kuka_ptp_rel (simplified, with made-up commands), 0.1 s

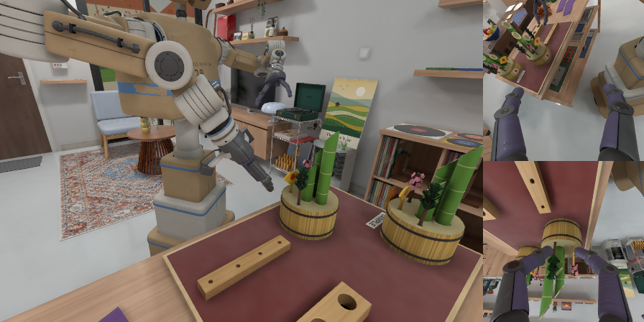R joints 96 78 -110 111 -40 4 -13, 419 -358 171, 42 42 -80, -70 71 0, 34, tips 0 -26 146, 0 25 147. L joints 61 59 -44 130 -66 13 144, 330 141 288, 11 -75 -65, -93 15 -33, 126, tips 0 75 146, 0 -74 147. Torso joints 557. Base. Camera 525 -825 421, -29 87 -39, 95 33 2

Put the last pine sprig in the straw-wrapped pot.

R: PTP_REL {A1 0.09, A2 0.24, A3 0.08, A4 0.25, A5 -0.17, A6 -0.02, A7 0.01}
R: GRIP(34.7)
